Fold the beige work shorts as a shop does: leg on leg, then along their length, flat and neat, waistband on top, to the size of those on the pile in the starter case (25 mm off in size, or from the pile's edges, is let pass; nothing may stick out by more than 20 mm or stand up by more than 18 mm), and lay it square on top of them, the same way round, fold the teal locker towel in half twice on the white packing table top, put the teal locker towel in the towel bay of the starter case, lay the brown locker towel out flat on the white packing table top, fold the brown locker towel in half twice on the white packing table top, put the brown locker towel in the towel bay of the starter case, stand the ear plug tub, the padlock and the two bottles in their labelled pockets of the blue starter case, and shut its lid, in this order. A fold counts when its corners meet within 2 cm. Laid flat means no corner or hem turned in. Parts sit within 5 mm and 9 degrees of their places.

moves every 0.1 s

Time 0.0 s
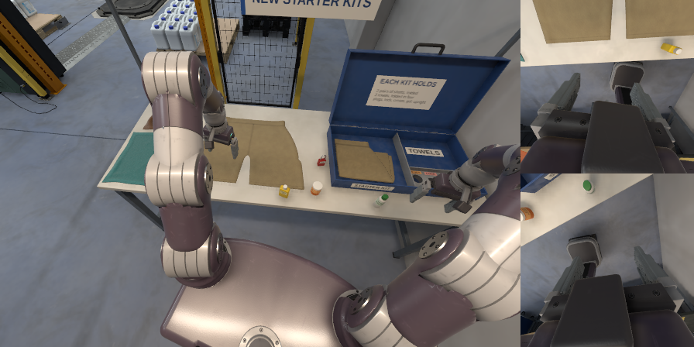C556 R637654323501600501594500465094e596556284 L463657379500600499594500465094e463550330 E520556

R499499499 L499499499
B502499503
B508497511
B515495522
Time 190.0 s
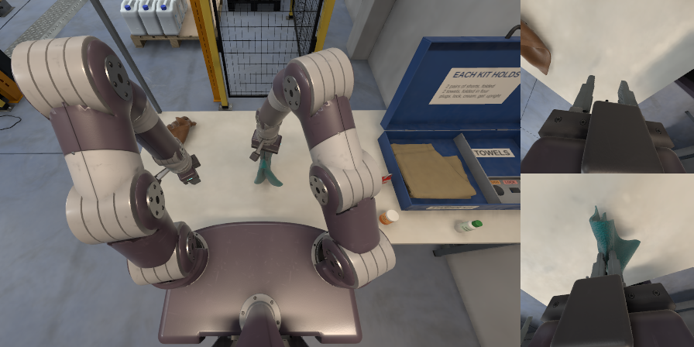C562 R504669360497600507595505469009e521555319 L439665335497598521549520415045e445541304 E500562

R518491510503517502500
R520492511503518502500
R521493512502518502500
R522494513502517502500
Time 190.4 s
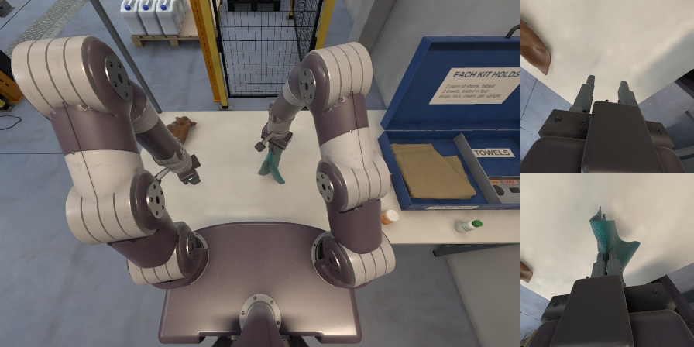C562 R513665365495599511583510445009e527552319 L439665335496598521549520415045e445541304 E500562

R522496513503517501500
R520497513503518501500
R519498513503518502500
R519499513502517502500
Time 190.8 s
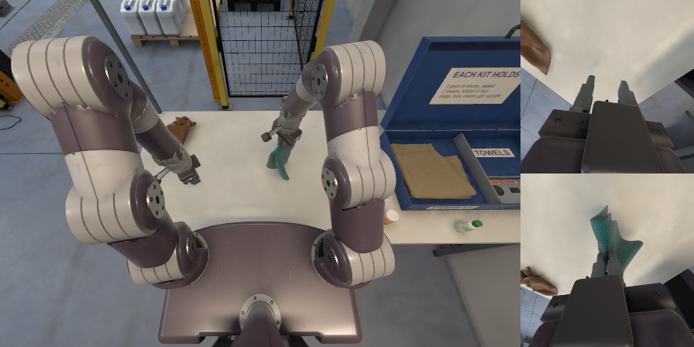C562 R521665371496599516566515426008e532552321 L439665335496598521549520415045e445541304 E500562

R518500514502517502500
R517499515502516503500
R518500514502516503500
R518500514502516502500
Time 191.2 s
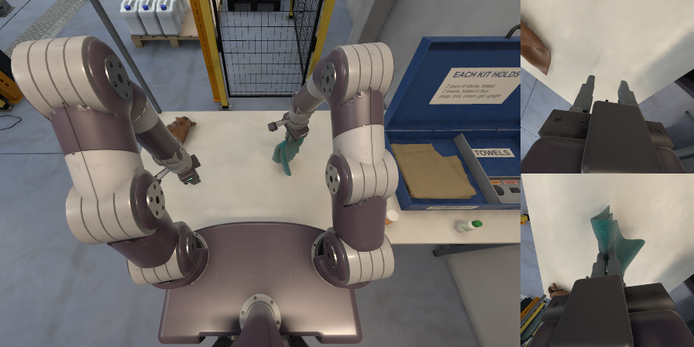C562 R529665378496598519545519413008e537554323 L439665335496598521549520415045e445541304 E500562

R516500514502515502500
R516500515503514502500
R516501514502514502500
R515501514502514502500
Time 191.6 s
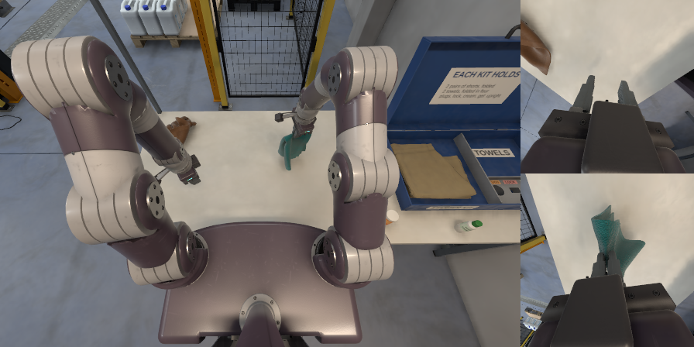C562 R536666385497597522525522406008e541557326 L439665335496598521549520415045e445541304 E500562

R514501513502512502500
R513501512502511501500
R512501511502511501500
R511501510501510501500
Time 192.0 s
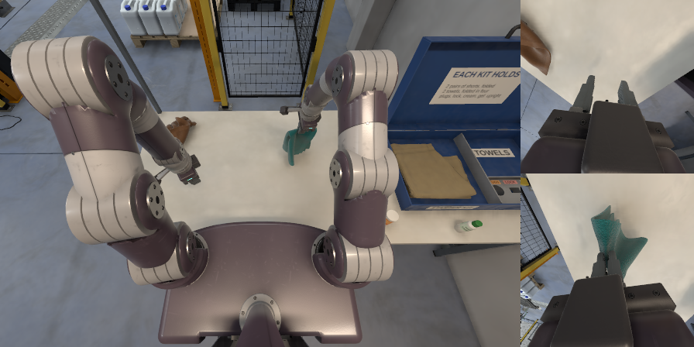C562 R542667390499597525508525403008e543560328 L439665335496598521549520415045e444541304 E500562

R510501510501509501500
R509501508502507501500
R505500504501504501500
R502499501
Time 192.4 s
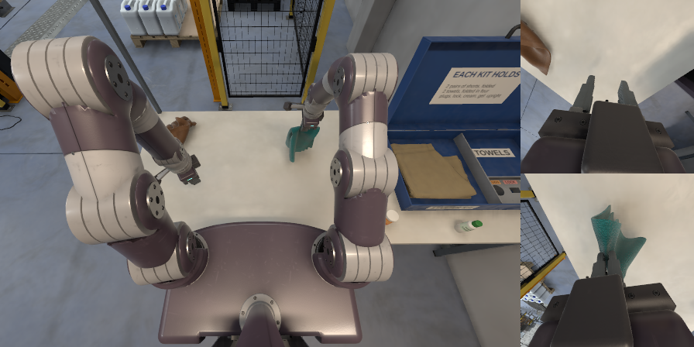C562 R544667393499597526500526403008e545562330 L439665335496598521549520415045e444541304 E500562

hold
R500499499501501500500
hold
hold
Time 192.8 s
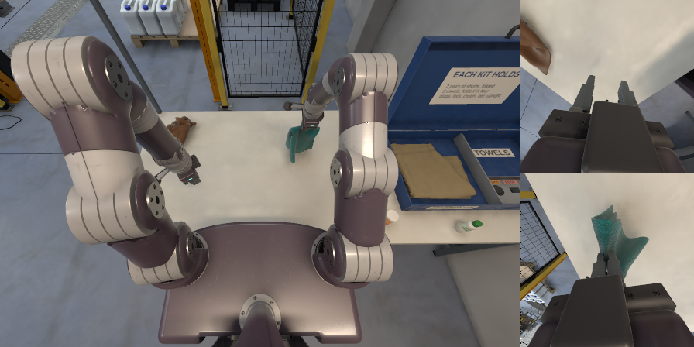C562 R545667394500596526500526404008e545562330 L439665335496598521549520415045e444541304 E500562

hold
hold
hold
hold
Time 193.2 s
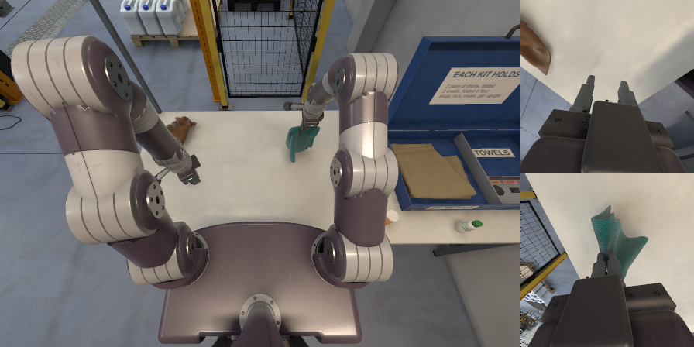C562 R545667394500596526500526404008e545562330 L439665335496598521549520415045e444541304 E500562

hold
hold
hold
hold
